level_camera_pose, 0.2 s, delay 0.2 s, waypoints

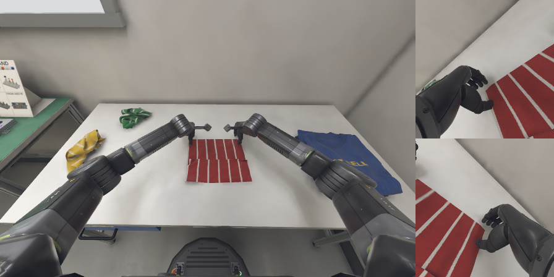R 158 587 529, 0 100 2, -8 -2 100, 44, tips 15 17 124, 21 76 126, 4 76 125, -13 77 122, -28 78 109. L -85 586 526, 1 100 2, -1 2 -100, 43, tips 15 -18 125, 21 -76 126, 4 -76 125, -13 -77 122, -28 -78 110. Base. Head 0 47. Camera 1425, 0 74 67, 100 0 0
R539647382500600502492498600044t500500500i500500500m500500500r500500500l500500500 L479646382501600502499502400043t500500500i500500500m500500500r500500500l500500500 B500500500 E500500

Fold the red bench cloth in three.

R540647382500600502492498600045t500499500r500500501l500499500 L479647381501600503499503400042
